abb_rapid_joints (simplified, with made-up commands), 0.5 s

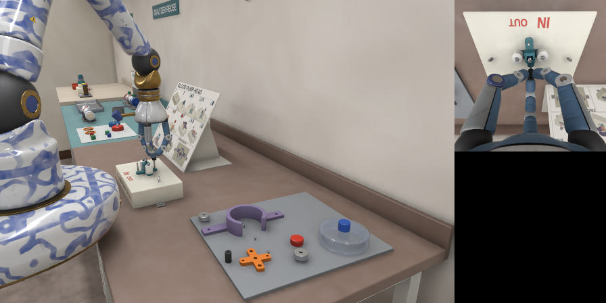R joints -55 27 -21 120 15 36 -35, 369 240 108, 0 0 -100, 50 86 0, 8, tips 0 -12 146, 12 6 146, -9 6 146. Torso joints 574. Base. Camera 135 -679 411, 43 85 -31, 89 -46 -2
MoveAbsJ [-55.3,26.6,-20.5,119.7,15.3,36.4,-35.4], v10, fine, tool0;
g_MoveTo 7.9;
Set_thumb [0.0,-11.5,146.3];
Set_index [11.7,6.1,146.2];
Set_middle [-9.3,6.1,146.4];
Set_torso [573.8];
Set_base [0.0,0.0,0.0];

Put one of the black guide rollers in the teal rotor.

MoveAbsJ [-55.2,26.9,-20.3,119.8,15.5,35.9,-35.5], v10, fine, tool0;
g_MoveTo 0.0;
Set_thumb [0.0,-7.2,144.0];
Set_index [4.5,1.6,142.2];
Set_middle [-2.7,2.9,143.1];
